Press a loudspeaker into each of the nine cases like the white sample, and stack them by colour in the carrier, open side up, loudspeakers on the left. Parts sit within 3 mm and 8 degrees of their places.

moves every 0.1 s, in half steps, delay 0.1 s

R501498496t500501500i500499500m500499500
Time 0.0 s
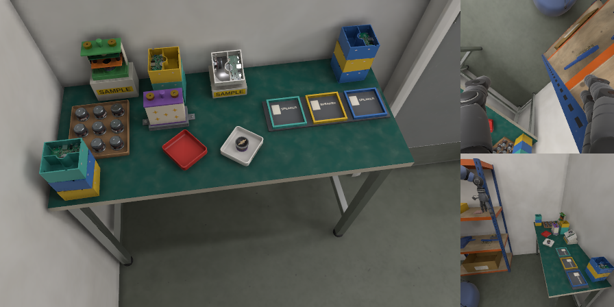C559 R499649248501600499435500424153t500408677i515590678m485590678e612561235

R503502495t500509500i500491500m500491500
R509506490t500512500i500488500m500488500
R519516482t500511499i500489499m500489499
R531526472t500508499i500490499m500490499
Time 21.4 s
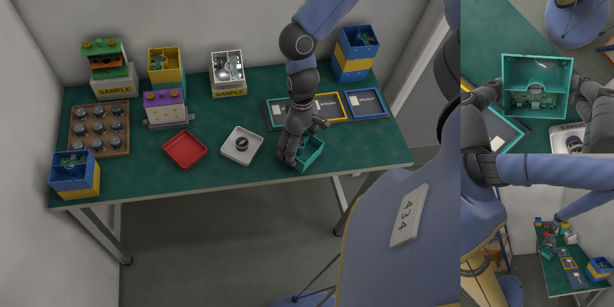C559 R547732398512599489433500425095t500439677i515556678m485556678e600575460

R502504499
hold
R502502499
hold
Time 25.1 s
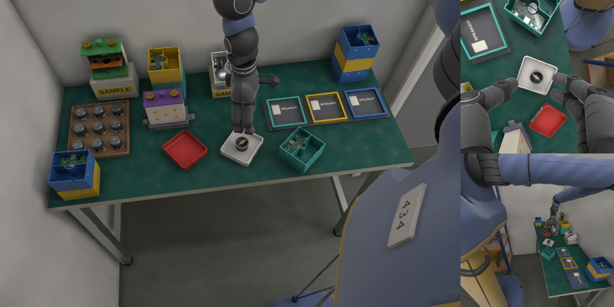C559 R503704405508599492481494402053t500458677i515533678m485533678e582573462

R378466519501456506500t500503499i500496499m500497499
R378472519501456506500t500503500i500498500m500498500
R378476521501456506500t500503499i500498499m500498499
R376480520503456507500t500508498i500496499m500495499e402486489
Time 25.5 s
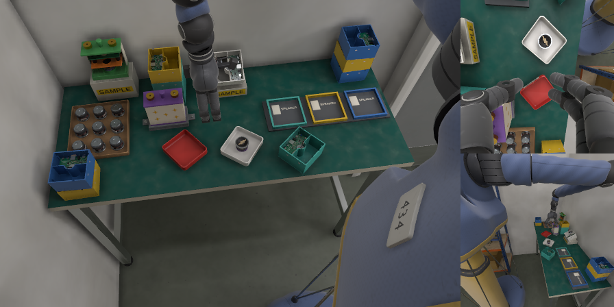C559 R477698410507600494514493401043t500465677i515530678m485531678e562572462

R376484520503456507500t500501500i500499500m500499500
R374488520503454507500t500503500i500497500m500497500
R376492520503454507500t500498501i500502501m500503501
R374496520503454507500t500499501e401492475
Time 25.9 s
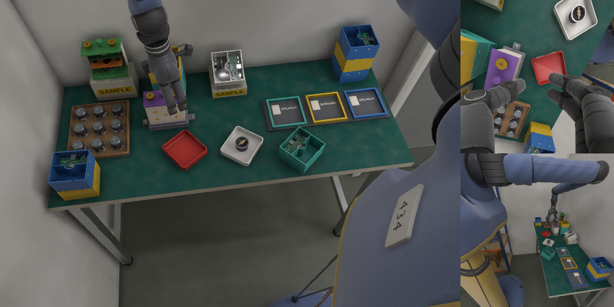C559 R450696414505600496546494412036t500469676i515528678m485528677e541569459

R376502520503456505500e397494467
R376508520503456505500m500501500e396498463
R378514521505456505500i500501500
R384520520504458507500
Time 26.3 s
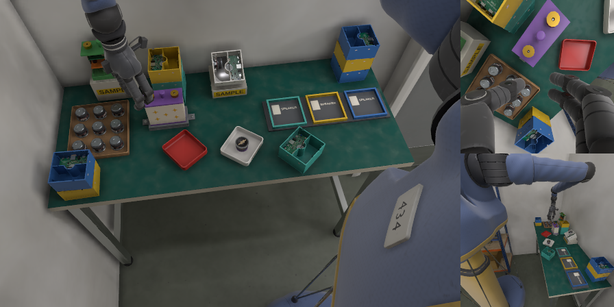C559 R423697418503600497573496431040t500468677i515530678m485530678e519568451

R397530517505462505500
R421548514503470505500
R446564510503478503500
R474578506503488503500
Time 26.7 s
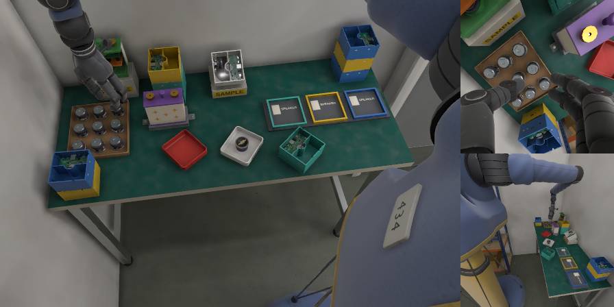C559 R403706422501600499588498452040t500468677i515530678m485530678e501571442

R492582500
R502574499
R506558499
R504538499
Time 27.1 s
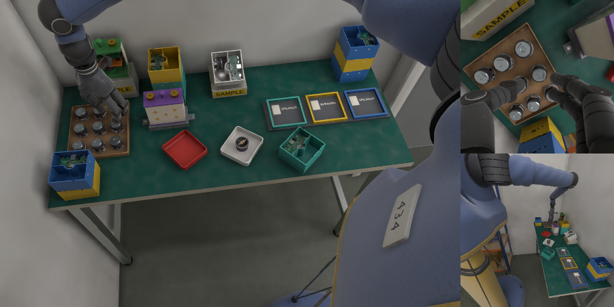C559 R400722422501600500589499455041t500468677i515530678m485530678e494580437

R503520497
R503506497
hold
hold
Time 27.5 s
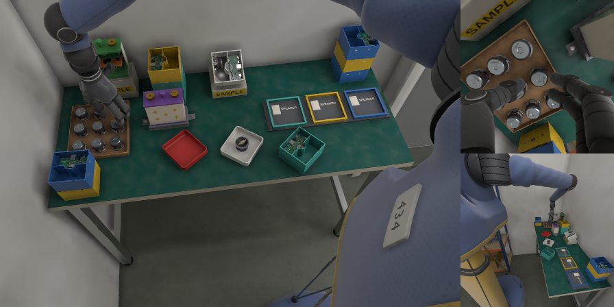C559 R400727422500600500589500455041t500468677i515530678m485530678e494584436

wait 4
R502496499
hold
hold
hold
R501504496
R501516496
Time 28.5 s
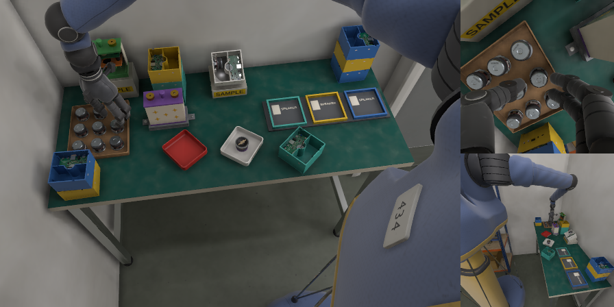C559 R400727422500600500589500455041t500468677i515530678m485530678e494584436

R501528496
R503534497
R503528497
R502516499
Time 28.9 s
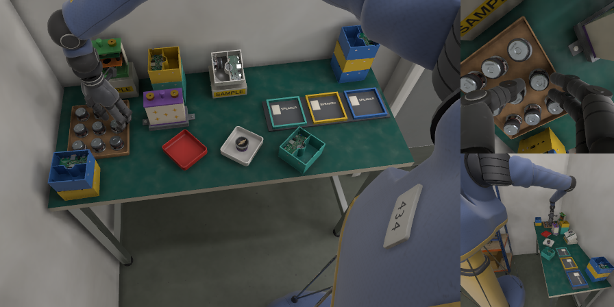C559 R400732422501600500589499455041t500468677i515530678m485530678e492587435

R500504498
hold
hold
hold
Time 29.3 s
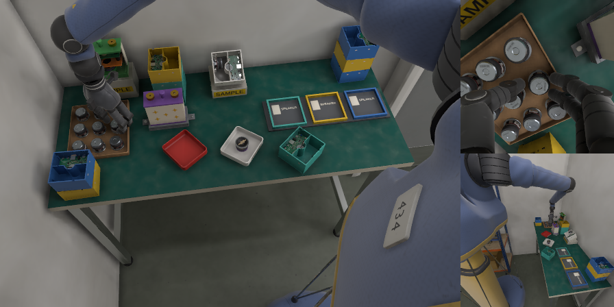C559 R400735422500600500589500455040t500468677i515530678m485530678e492589434

R502498499t500506500i500496500m500495500
hold
Rt500506500i500496500m500495500
Rt500506500i500496500m500495500
Rt500502499i500499500m500499500
Rt500505498i500496499m500496499
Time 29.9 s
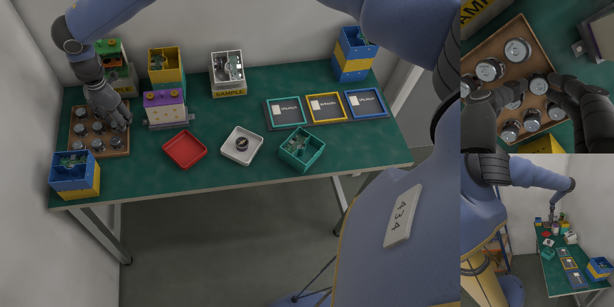C559 R400735422500600500589500455030t500474677i515526678m485526679e492589434

Rt500509497i500494498m500493498
Rt500510497i500493498
R501492496t500510497i500492498m500492498
R501482496t500510497
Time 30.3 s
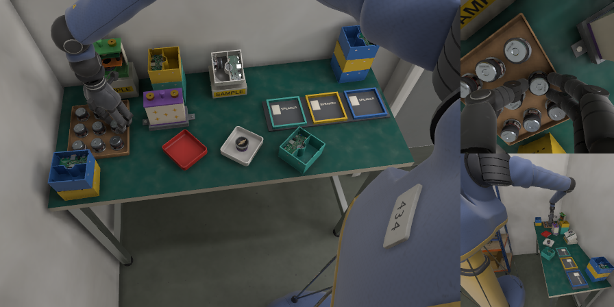C559 R400735422500600500589500455029t500475677i515526678m485526678e492589434

R503468495500498500500m500491497
R509454488500496500500
R517446471500490500500
R530446452500484500500
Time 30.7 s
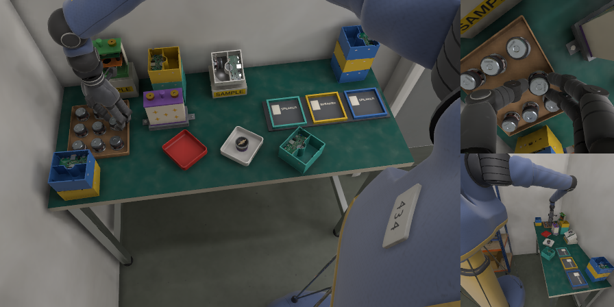C559 R401728421500600500590500457029t500475677i515526678m485525678e494586436

R544460428500476500500e517472514
R554478410500468500500e514482511
R561498399498464500500e507496506
R564516396499462498500e499510498
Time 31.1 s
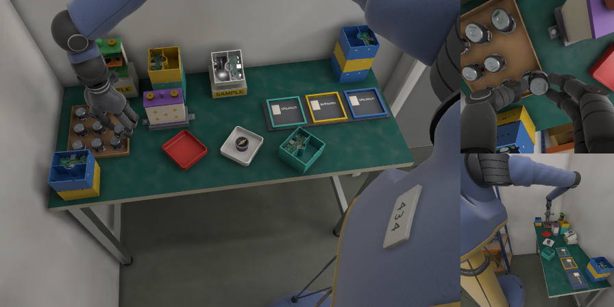C559 R411722405499600500597501475028t500475677i515525678m485525678e498579440

R560530403500464498500e490516491
R553544414500470498500e486526489
R540544433498476500500e488530489
R528538453498484500500e488526489
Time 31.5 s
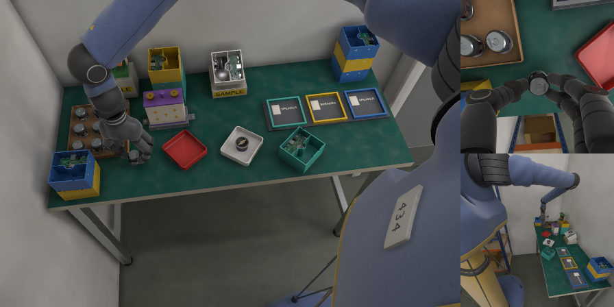C559 R423729387500600501600500499028t500475677i515525678m485525678e497582439

R519532474498490500500
R510520486
R503508495
hold
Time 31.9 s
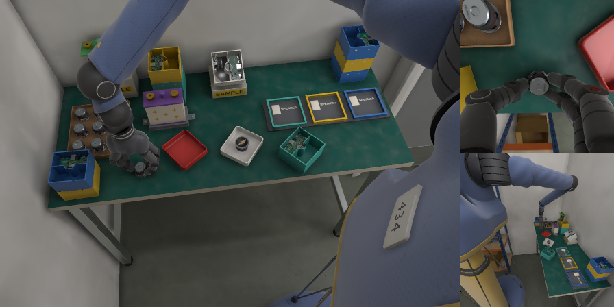C559 R426736382500600500600500505028t500475677i515525678m485525678e496586437

hold
hold
R500498498
R500500498
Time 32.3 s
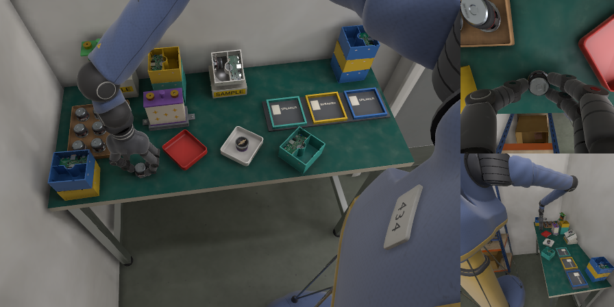C559 R426736382500600499600500505028t500475677i515525678m485525678e496586437

R500502498
R500496498
hold
hold
hold
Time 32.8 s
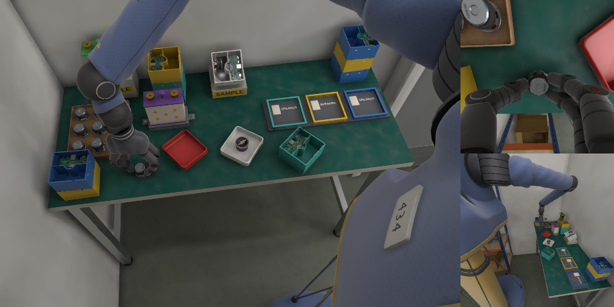C559 R426736382500600499600500505028t500475677i515525678m485525678e496586437

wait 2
R502496499t500508497i500494498m500494498
Rt500503499i500498499m500498499
R502494499t500499500i500501500m500501500
Rt500498500i500502500m500502500
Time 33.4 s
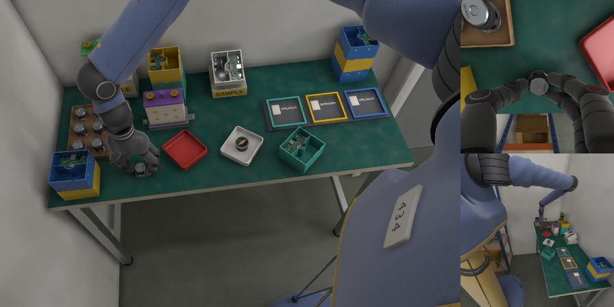C559 R426736382500600499600500505030t500474677i515526678m485526678e496586437

R501488496502500500500t500497500i500503500m500503500
R501480496501502502500t500496500i500504500m500504500
R501470496504506507500t500492500i500507500m500506500
R503466497507512514500
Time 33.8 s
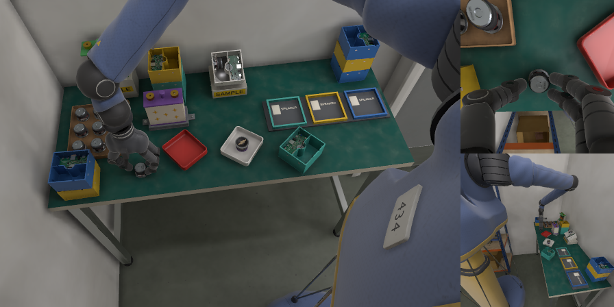C559 R426733382499600500600501504038t500470677i515530678m485530678e496585438

R503466495511520525500t500496500i500503500
R506470493513526534500
R506476491511534542500
R505482489509540547500e546522523
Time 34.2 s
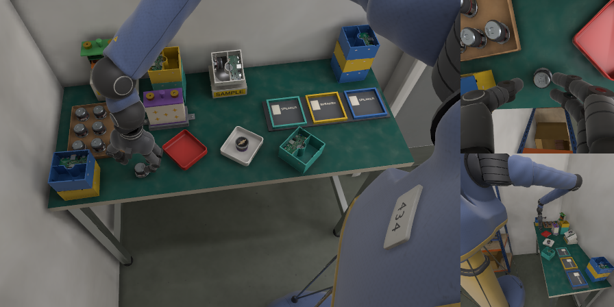C559 R426727381480598509597521489047t500465677i515534678m485534678e503584442

R504486491503548548500
R503486488497552549500
R502488490489556549500
R503490488482558549500
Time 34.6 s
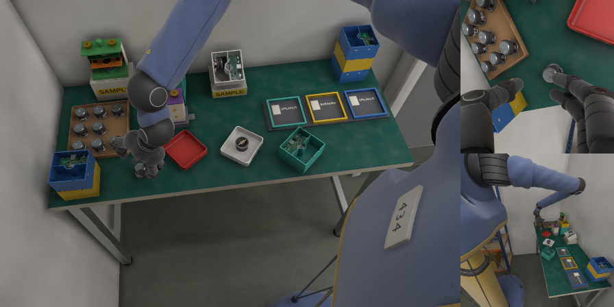C559 R425724380454586522575551458047t500465677i515534678m485534678e512590446

R503492488476558548500e550546514
R501494488472554547500e541536510
R500498490471546543500e526522504
R502502492473538537500e502502500
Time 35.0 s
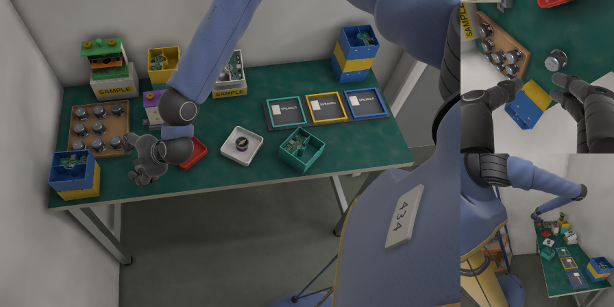C559 R425723378439573530532558425047t500465677i515534678m485534678e520600448

R500500492476534533500e481496493
R498502491474532533500
R500506492474530533500
R499506494474528533500
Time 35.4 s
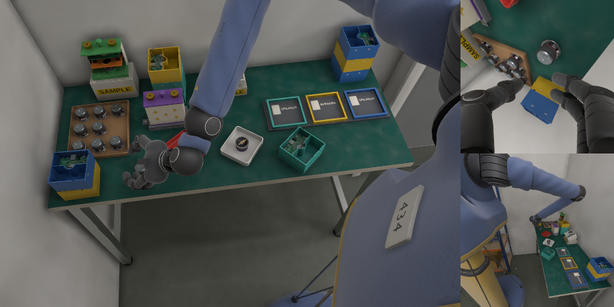C559 R425723377431564533499545411047t500465677i515534678m485534678e519602447

R499506494472528530500
R499510494470528532500
R499512494469530534500e438544450
R498512491469528536500e469576456
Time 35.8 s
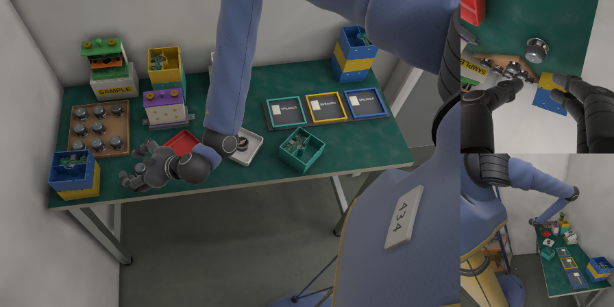C559 R424725376425556535472521406047t500465677i515534678m485534678e507604440

R498514489469526534500e502594466
R500514492469526534500
R499512494475520529500e516574475
R498510491480514522500e534564487
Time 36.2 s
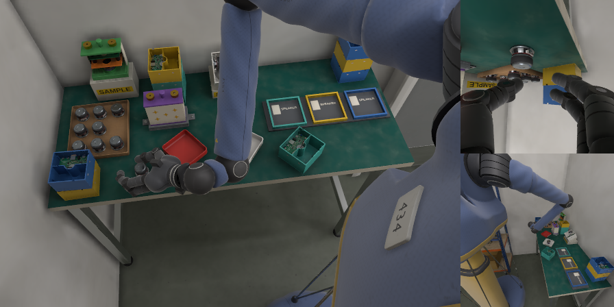C559 R424728375420548537453490412047t500465677i515534678m485534678e504620433

R499504494489508514500e533542498
hold
hold
hold
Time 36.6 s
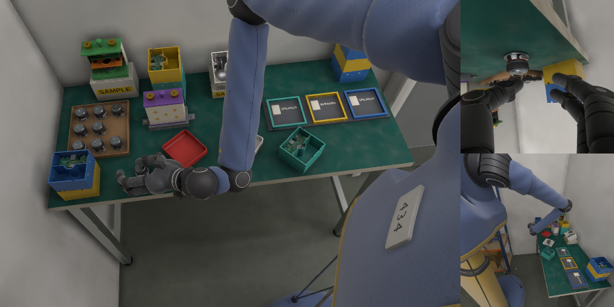C559 R424729375419544538450480416047t500465677i515534678m485534678e509629431

hold
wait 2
R503498495
hold
hold
